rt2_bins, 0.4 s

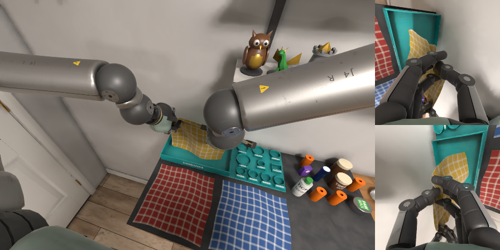R 532 43 240, 67 8 -74, -75 7 -66, 0, tips 0 -4 142, 23 -1 143, 0 13 148, -23 -1 143. L 539 216 242, 67 -8 -74, 75 6 66, 0, tips 0 4 144, 23 7 143, 0 -12 148, -23 7 143. Base. Camera 133 28 650, 69 22 -69, 31 -95 0

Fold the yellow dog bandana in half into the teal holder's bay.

0 128 128 128 128 128 128 255 128 128 128 128 128 128 128 128 128 128 128 128 128 128 128 128 128 128 255 128 128 128 128 128 128 128 128 128 128 128 128 128 128 128
